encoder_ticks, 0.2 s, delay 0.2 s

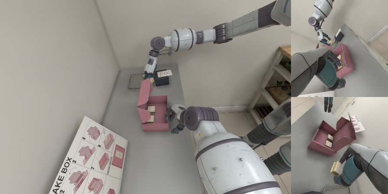R joints 40 51 -30 91 78 -64 -59, 699 -355 936, 25 -9 -96, 34 94 -1, 26, tips 22 25 153, 22 91 154, 9 54 86. L joints 62 51 -79 126 37 -47 -1, 537 38 949, 42 4 -91, -23 97 -6, 50, tips 22 -23 153, 30 -93 154, 6 -93 154. Torso joints 562. Base. Camera 515 432 1549, 21 -69 -69, -98 -13 -17
2499,2627,1704,3089,2941,1323,1372,26,22,25,153,22,91,154,9,54,86,2749,2624,1149,3478,2472,1512,2035,50,22,-23,153,30,-93,154,6,-93,154,562,0,0,2048

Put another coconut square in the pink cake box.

2470,2635,1690,3167,3019,1267,1252,11,22,28,153,23,88,154,9,54,86,2749,2624,1149,3478,2472,1512,2035,50,22,-23,153,30,-93,154,6,-93,154,562,0,0,2048
